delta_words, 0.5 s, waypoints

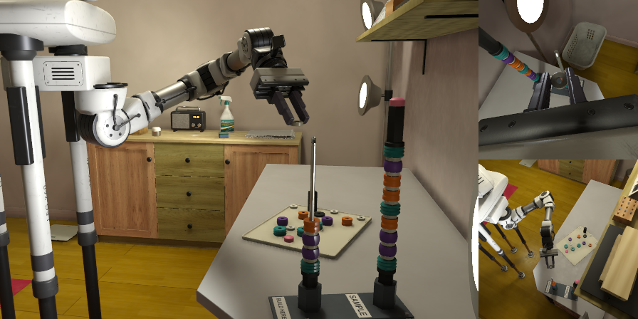R 114 109 913, 31 67 -67, -91 0 -42, 25. Base. Camera 499, 0 21 98, 100 1 0

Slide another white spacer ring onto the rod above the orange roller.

R right 25 down 10 near 57 tipaway 0 close 25 B500500500
